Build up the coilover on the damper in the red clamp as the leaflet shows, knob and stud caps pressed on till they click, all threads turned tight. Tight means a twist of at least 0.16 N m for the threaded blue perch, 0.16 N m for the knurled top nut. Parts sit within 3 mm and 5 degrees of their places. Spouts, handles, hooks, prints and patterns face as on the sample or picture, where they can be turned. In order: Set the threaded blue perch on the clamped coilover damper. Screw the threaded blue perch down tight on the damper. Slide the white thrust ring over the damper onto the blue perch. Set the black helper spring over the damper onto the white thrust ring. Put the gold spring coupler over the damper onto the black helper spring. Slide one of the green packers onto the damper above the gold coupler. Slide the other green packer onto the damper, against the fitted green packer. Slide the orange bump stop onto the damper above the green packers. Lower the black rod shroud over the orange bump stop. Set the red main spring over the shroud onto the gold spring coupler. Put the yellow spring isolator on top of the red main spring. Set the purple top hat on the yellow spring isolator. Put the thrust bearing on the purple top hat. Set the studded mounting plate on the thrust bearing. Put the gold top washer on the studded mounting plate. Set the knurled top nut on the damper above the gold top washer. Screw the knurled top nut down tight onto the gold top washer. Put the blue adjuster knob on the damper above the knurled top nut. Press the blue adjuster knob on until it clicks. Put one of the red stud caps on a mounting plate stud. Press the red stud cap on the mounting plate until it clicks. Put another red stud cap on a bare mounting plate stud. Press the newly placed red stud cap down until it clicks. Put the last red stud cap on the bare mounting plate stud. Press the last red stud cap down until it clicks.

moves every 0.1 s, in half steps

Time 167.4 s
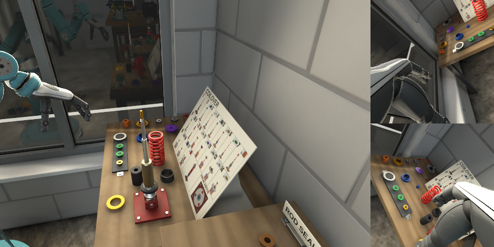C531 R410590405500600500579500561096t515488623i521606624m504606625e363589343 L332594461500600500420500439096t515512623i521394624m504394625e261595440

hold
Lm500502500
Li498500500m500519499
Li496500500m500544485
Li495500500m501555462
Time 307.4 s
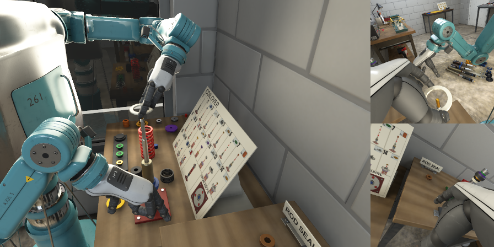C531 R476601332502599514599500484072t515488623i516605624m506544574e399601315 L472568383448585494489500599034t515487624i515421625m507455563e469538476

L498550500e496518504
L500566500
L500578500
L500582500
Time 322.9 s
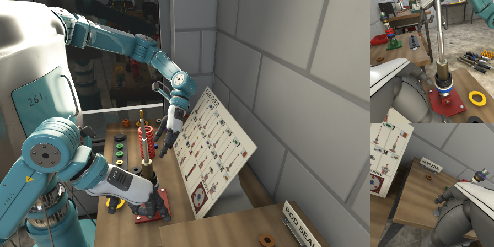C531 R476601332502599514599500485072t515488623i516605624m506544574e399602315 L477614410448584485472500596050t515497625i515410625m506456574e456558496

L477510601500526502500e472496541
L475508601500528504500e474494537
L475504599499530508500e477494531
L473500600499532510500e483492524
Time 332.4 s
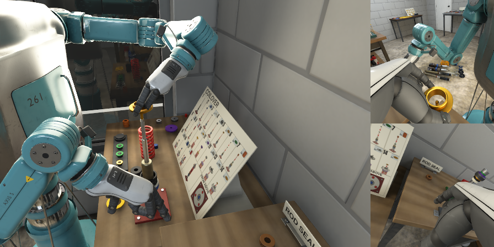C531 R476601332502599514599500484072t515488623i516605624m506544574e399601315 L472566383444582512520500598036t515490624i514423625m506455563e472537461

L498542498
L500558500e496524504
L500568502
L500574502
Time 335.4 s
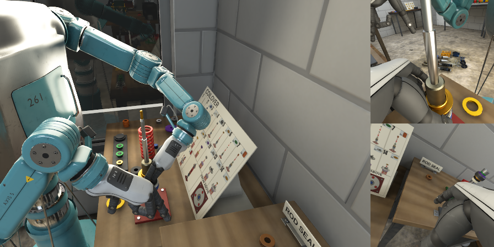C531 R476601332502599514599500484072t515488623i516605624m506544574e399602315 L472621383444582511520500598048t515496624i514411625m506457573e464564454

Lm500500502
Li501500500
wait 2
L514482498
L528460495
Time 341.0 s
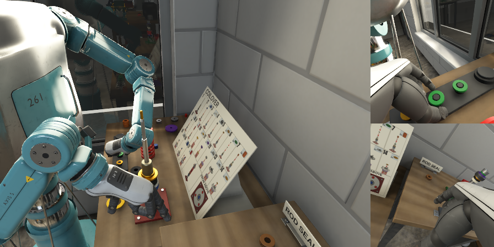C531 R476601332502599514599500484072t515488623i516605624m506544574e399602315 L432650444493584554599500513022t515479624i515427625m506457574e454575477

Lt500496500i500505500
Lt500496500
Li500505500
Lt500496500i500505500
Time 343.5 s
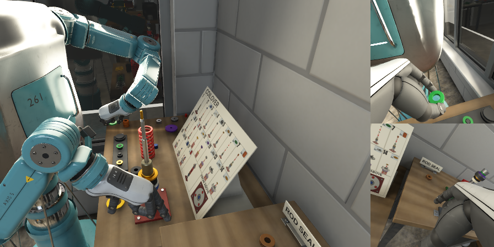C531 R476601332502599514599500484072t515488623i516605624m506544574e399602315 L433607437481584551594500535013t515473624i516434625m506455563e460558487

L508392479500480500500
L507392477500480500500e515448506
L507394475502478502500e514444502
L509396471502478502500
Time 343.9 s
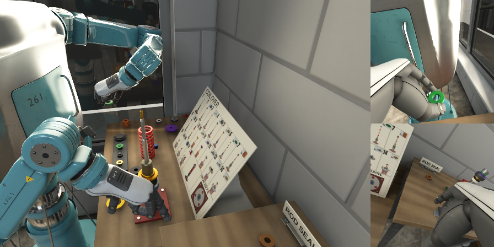C531 R476601332502599514599500484072t515488623i516605624m506544574e399601315 L435584432474584548587499548013t515473624i516434625m506455563e463548488

L517404456500474502500
L526416441500472502500
L534436424500468502500
L540458411500468500500e522474447
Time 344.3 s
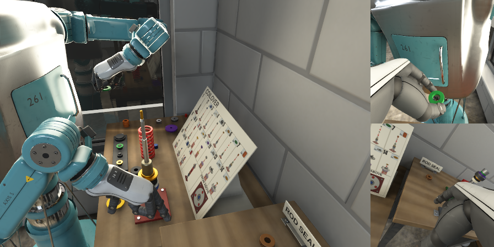C531 R476601332502599514599500484072t515488623i516605624m506544574e398601315 L439569421466584542578500563013t515473624i516434625m506455563e467540482

L544480405500468500500e520482443
L547494402500470500500e517490438
L554498405498470500500e513494438
L562498410498470500500e509492441
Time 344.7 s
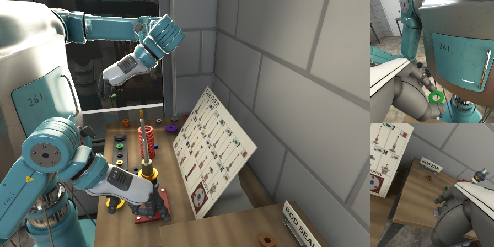C531 R476601332502599514599500484072t515488623i516605624m506544574e399601315 L450566398456584533559500580013t515473624i516434625m506455563e471537469

L576494425500468498500
L586488440500470498500
L590484456500472498500
L583488467500476498500
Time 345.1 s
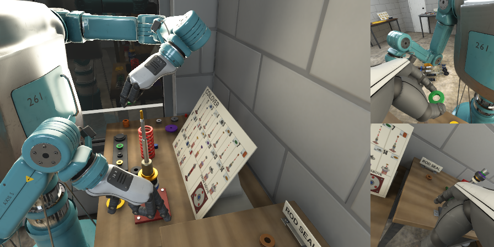C531 R476601332502599514599500484072t515488623i516605624m506544574e398601315 L467563385450584523541500591013t515473624i516434625m506455563e472534459

L556506480500484498500
L527524491500492498500
L510522497
hold
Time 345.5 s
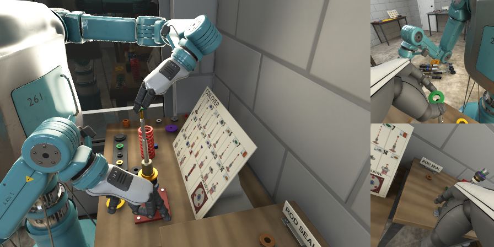C531 R476601332502599514599500484072t515488623i516605624m506544574e398601315 L473566383449584520536500593013t515473624i516434625m506455563e472535455

hold
hold
L498512502
L496528502e501508506
L498546500
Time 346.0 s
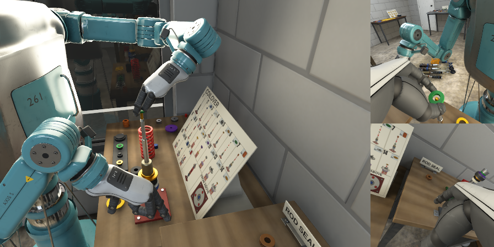C531 R476601332502599514599500484072t515488623i516605624m506544574e398601315 L472569383450584520536500593013t515473624i516434625m506455563e472536455

L500560500
L500572500
L500572500
L500560500
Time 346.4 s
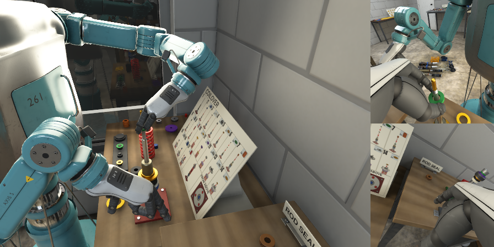C531 R476601332502599514599500484072t515488623i516605624m506544574e399601315 L472582383449584520536500593013t515473624i516434625m506455563e471543455

L500542500
L500522500
L500508500
hold
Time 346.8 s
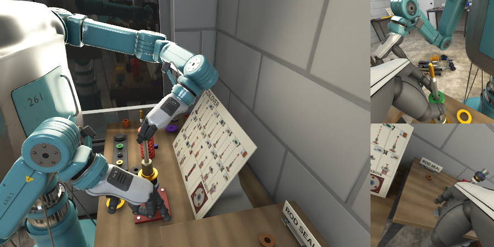C531 R476601332502599514599500484072t515488623i516605624m506544574e399601315 L472588383450584520536500593013t515473624i516434625m506455563e470546455

hold
hold
L500506500e502496500
L500516500
L502528500
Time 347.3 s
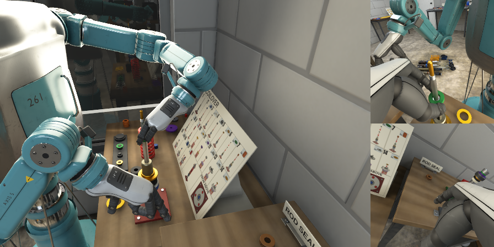C531 R476601332502599514599500484072t515488623i516605624m506544574e399602315 L472590383450584520536500593013t515473624i516434625m506455563e470546455

L500540498
L500556498
L500564500
L500558500
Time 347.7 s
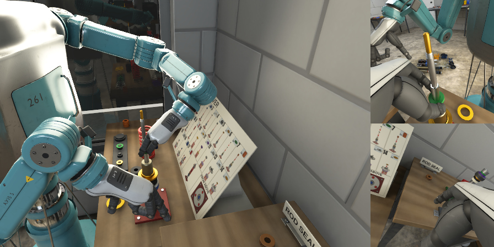C531 R476601332502599514599500484072t515488623i516605624m506544574e399602315 L472599383449584520536500593013t515473624i516434625m506455563e469552453

L500544500
L500530500
L500522500t501491498i501509498
L500512500t500497499i500503499
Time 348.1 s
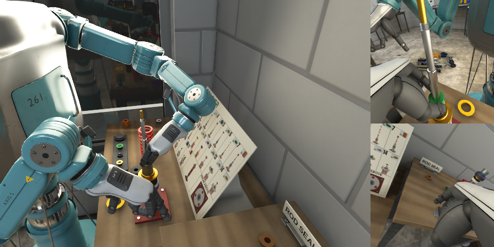C531 R476601332502599514599500484072t515488623i516605624m506544574e399602315 L472608383449584520536500593014t516473624i515434625m506455563e468556451

Lt500501500i500499500
Lt500501500i500499500
Lt500502500i500498500
Lt500502500i500498500
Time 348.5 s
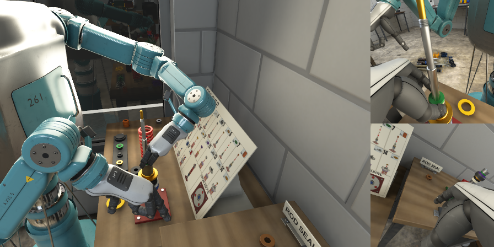C531 R476601332502599514599500484072t515488623i516605624m506544574e399602315 L472608383450584520536500593016t516475624i515432625m506455563e467556451

Lt500505500i500495500m500500502
Lt500504500m500501506
Lm500502507
Lm500501507
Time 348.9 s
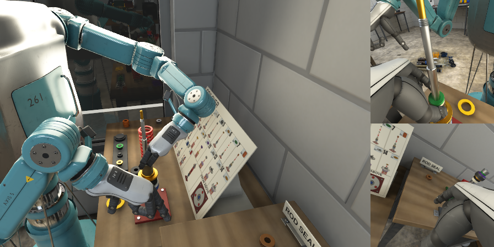C531 R476601332502599514599500484072t515488623i516605624m506544574e399602315 L472609383450584520536500593022t515479624i515427625m506457568e467556451

Lm500500505
hold
Lm500499502
hold
hold
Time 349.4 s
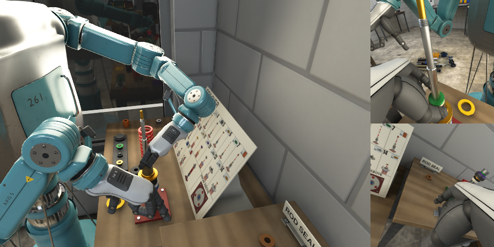C531 R476601332502599514599500484072t515488623i516605624m506544574e399602315 L472609383450584520536500593023t515480624i515427625m506456574e467556451

L511480495e505482489
L525460491e508470479
L537440490e507462473
L540432496498498496500t500503500i500497500e510460483
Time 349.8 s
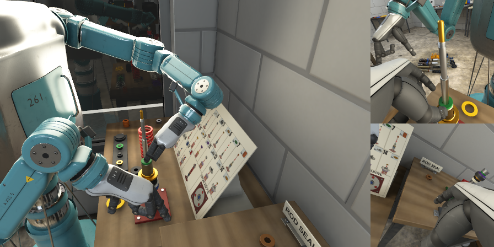C531 R476601332502599514599500484072t515488623i516605624m506544574e399602315 L478599381450584520536500593023t515480624i515427625m506456574e469551448

L539432524494496487500
L533440557491494477500
L519450582491492475500
L505460594491496477500
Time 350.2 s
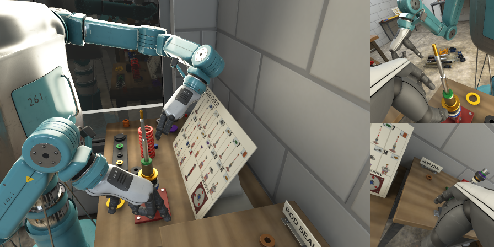C531 R476601333502599514599500485072t515488623i516605624m506544574e399601315 L484588394463592513532500595027t515482624i515424625m506456574e471544463

L483472597497502490500e484482608
L464480595503510506500e481488585
L450488590506516517500e481498565
L441494587509518523500e480502555
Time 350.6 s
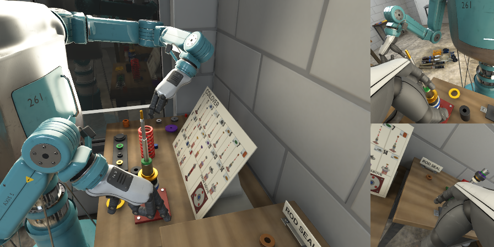C531 R476601332502599514599500485072t515488623i516605624m506544574e399602315 L478584411462591515537500593028t515482624i515424625m506456574e467541483

L439498583511520525500
L437500584511518523500
L437510584510516521500
L437522582510512517500
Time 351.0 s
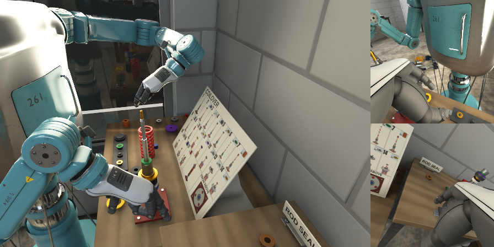C531 R476601332502599514599500484072t515488623i516605624m506544574e399601315 L463585432451582528549500587028t515482624i515424625m506456574e461543494

L438536577508506513500
L440550573503498508500
L445566565500490500500e441512567
L452578556497486492500e437510563
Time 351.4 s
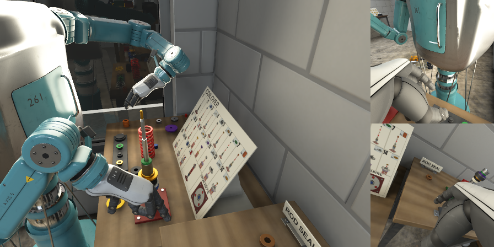C531 R476601332502599514599500485072t515488623i516605624m506544574e399602315 L450596447448581528546500589028t515482624i515424625m506456574e451546508

L459588545494480487500e434510558
L462594536492476485500
L465596532492474481500
L467596530494474479500
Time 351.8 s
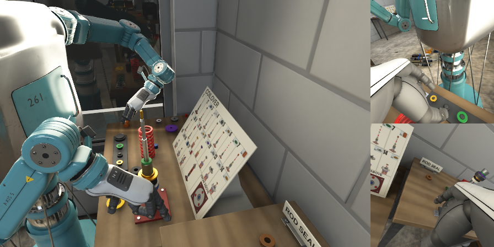C531 R476601332502599514599500485072t515488623i516605624m506544574e399602315 L443616454454588515530500595028t515482624i515424625m506456574e436548519

L467592528494474479500
L471586525496476480500
L476568519496482484500
L485546512499486488500
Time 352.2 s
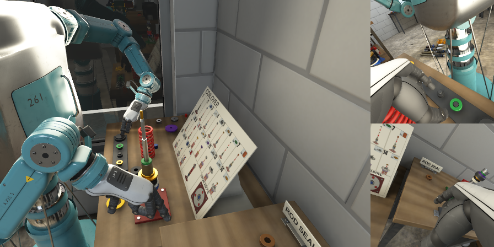C531 R476601332502599514599500484072t515488623i516605624m506544574e399602315 L438632458463593506516500599028t515482624i515424625m506456574e426549525

L493524507
hold
hold
hold
L490516497
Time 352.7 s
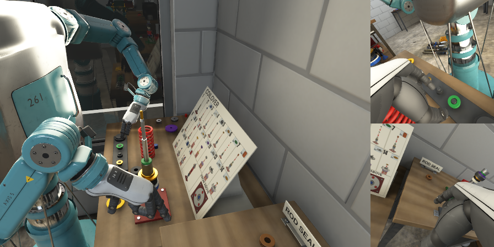C531 R476601332502599514599500484072t515488623i516605624m506544574e399602315 L437635459466594505513500599028t515482624i515424625m506456574e424549525

L477534496
L473542497
L477542496
L482538498
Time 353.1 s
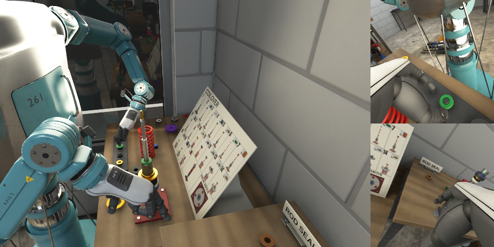C531 R476601332502599514599500484072t515488623i516605624m506544574e399602315 L432643458465594505513500599028t515482624i515424625m506456574e424553524

L486534500
L490530501e507510493
L492526501
L496516500
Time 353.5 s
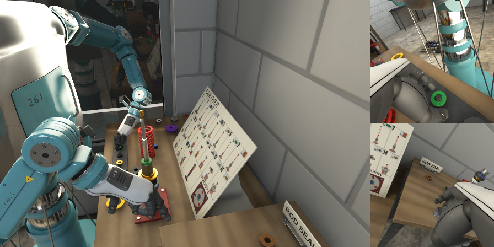C531 R476601332502599514599500484072t515488623i516605624m506544574e399602315 L430649458466594505513500599028t515482624i515424625m506456574e426556523

hold
hold
Lt500497500i500503500
Lt500495500i500505500
Lt500495500i500505500
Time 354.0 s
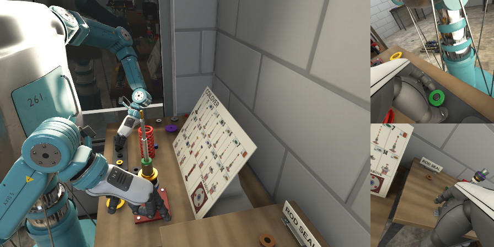C531 R476601332502599514599500484072t515488623i516605624m506544574e399602315 L429650458465594505513500599024t515480624i515426625m506456574e426556522

Lt500496500i500505500
Lt500497500i500505500
Lt500497500i500505500
Lt500497500i500505500
